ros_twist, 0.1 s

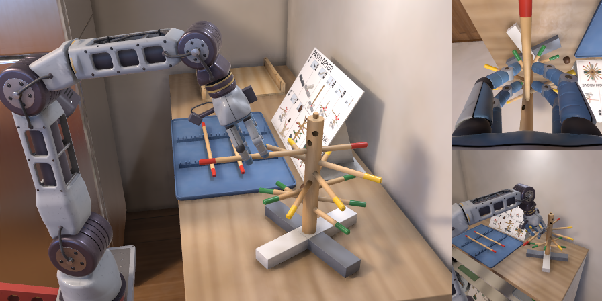R 723 -117 250, 39 -9 -92, 7 100 -7, 17, tips 19 -17 147, 18 16 147, -18 16 147, -18 -17 146. Camera 568 -958 722, 10 87 -48, 99 -13 -4

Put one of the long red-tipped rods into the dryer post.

twist: {linear: {x: 0.000, y: 0.000, z: 0.000}, angular: {x: 0.00, y: 0.00, z: 0.00}}
gripper: {position: 0.008}
thumb: {thumb_x: 0.000, thumb_y: 0.019, thumb_z: 0.000}
index: {index_x: 0.000, index_y: -0.015, index_z: 0.000}
middle: {middle_x: 0.000, middle_y: -0.016, middle_z: 0.001}
ring: {ring_x: 0.000, ring_y: 0.000, ring_z: 0.000}
